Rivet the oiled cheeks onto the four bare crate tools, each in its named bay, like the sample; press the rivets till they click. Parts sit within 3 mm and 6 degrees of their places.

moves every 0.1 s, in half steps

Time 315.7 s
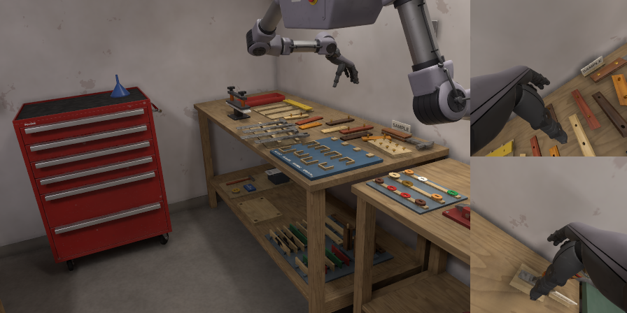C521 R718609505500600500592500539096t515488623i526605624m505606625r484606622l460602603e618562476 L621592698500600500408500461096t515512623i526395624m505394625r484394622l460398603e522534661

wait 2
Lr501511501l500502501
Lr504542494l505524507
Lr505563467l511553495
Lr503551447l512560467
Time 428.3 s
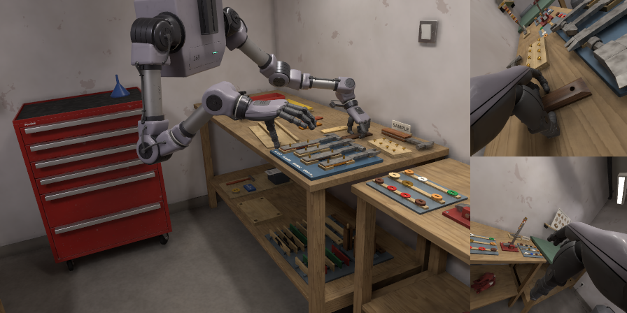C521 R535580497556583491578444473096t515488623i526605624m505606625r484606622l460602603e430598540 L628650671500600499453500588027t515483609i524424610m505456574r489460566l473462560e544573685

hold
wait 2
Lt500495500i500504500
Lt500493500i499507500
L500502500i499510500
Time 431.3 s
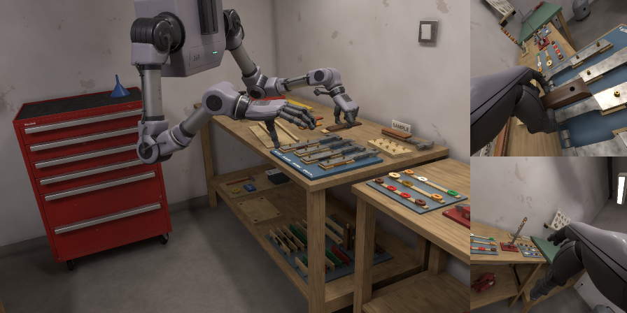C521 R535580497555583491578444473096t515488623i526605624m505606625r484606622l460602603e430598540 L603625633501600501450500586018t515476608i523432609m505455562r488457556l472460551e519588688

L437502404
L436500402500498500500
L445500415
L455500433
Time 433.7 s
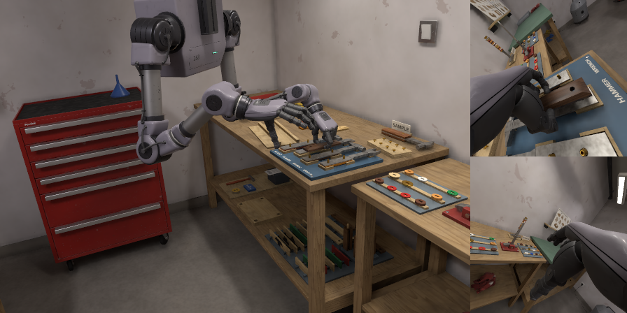C521 R534580497556583491578444473096t515488623i526605624m505606625r484606622l460602603e430598540 L576635606500600500447500585018t515476608i523432609m505455562r488457556l472460551e491600653

L490530498498500501500
L497520499
L500516500
L500516500
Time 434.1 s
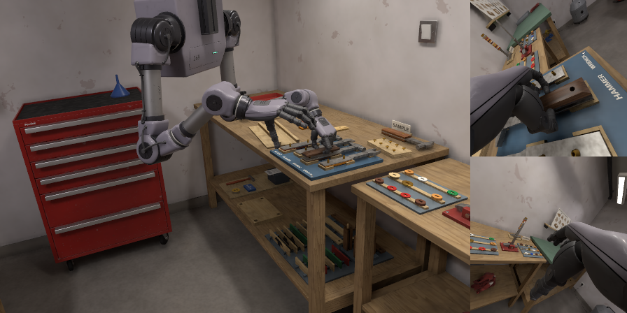C521 R535580497556583491578444473096t515488623i526605624m505606625r484606622l460602603e430598540 L575639606499600499447501585018t515476608i523432609m505455562r488457556l472460551e489600654

L500514500
L500516500
hold
hold
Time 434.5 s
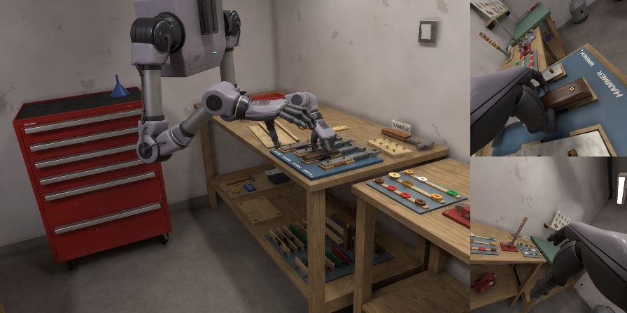C521 R535580497556583491578444473096t515488623i526605624m505606625r484606622l460602603e430598540 L575642606499600499447501585018t515476608i523432610m505455562r488457556l472460551e489600654

hold
Lt502491497i499509496
Lt500500499i500501500
Lt500501500i500499500
hold
Lt500501500i500499500
Lt500502500
Lt500506501i500495499m500500501
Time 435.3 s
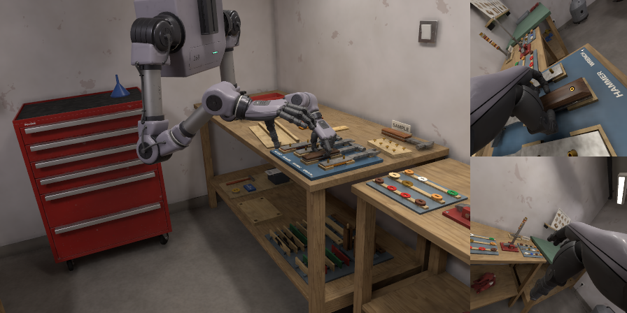C521 R535580497556583491578444473096t515488623i526605624m505606625r484606622l460602603e430598540 L575642606500600499447501585021t515478608i523429610m505455562r488457556l472460551e489600654

Lt501506500i501494499m500501505r500502504l500501504
Lt501503500i501496500m500502507r500501505
Lm500502508r500501505l500501505
L501486502m500500506r500501506l500501504
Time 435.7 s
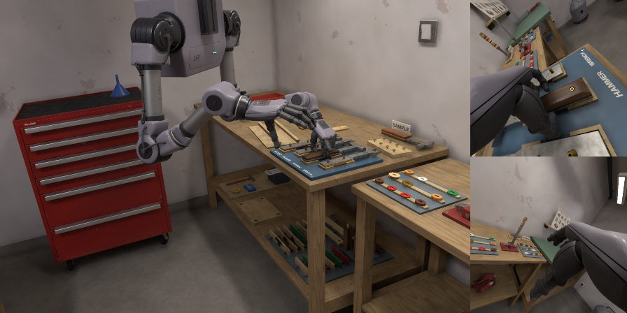C521 R535580497556583491578444473096t515488623i526605624m505606625r484606622l460602603e430598540 L575642606500600499447501585028t516483609i524424610m505457569r488458560l473461555e489600654

L503462505m500499504l500501504
L512452530r500501504
L527462567m500500502
L536478596503502501500m500500501
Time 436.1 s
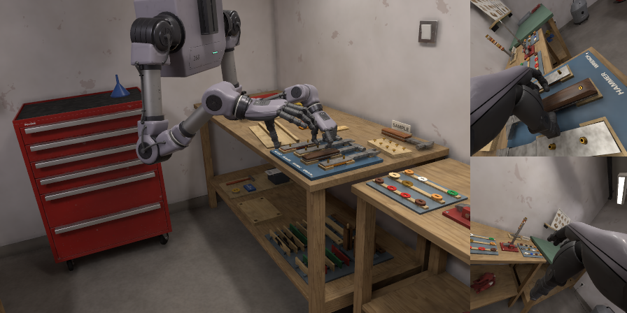C521 R534580496556583491578444473096t515488623i526605624m505606625r484606622l460602603e429598540 L577634612500600499447501585028t516483609i524424610m505456574r489460565l473462559e493600663

L539490607
L539496607500504500500
L539500607
L539500607500502500500
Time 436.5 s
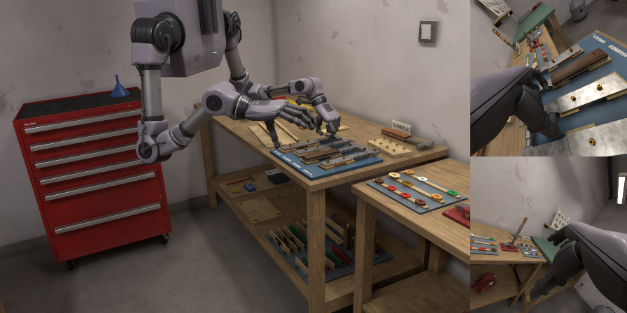C521 R535580497556583491578444473096t515488623i526605624m505606625r484606622l460602603e429598540 L586633635500600500449500586028t516483609i524424610m505457574r489460566l473462559e504589695

L539502607500502500500
L540500609
L542500608499504498500
L540500605500504500500
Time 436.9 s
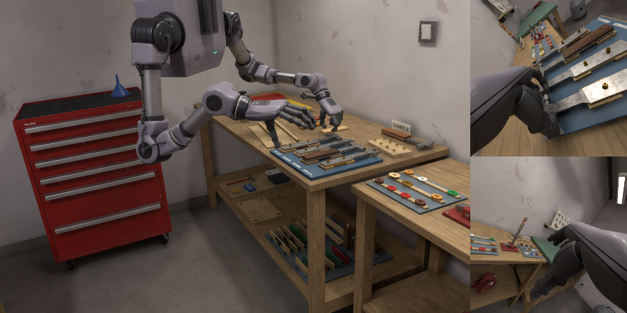C521 R535580497556583491578444473096t515488623i526605624m505606625r484606622l460602603e429598540 L594633657500600500451500587028t516483609i524424610m505457574r489460566l473462559e514568717

L538500606
L539498607500502500500
L539500607
L540502605500502500500
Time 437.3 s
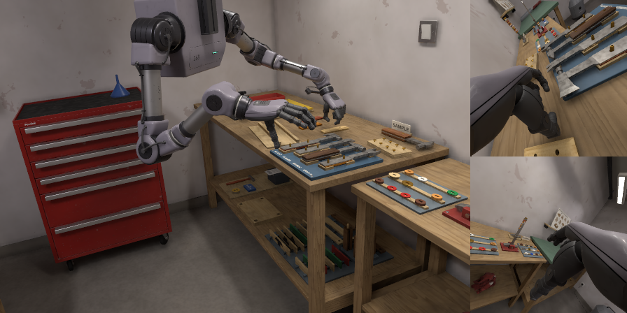C521 R535580497556583491578444473096t515488623i526605624m505606625r484606622l460602603e429598540 L603633680500600500452500588028t516483609i524424610m505457574r489460566l473462559e522553724

L539506603500504500500
L533514589
L523524564
L512524534
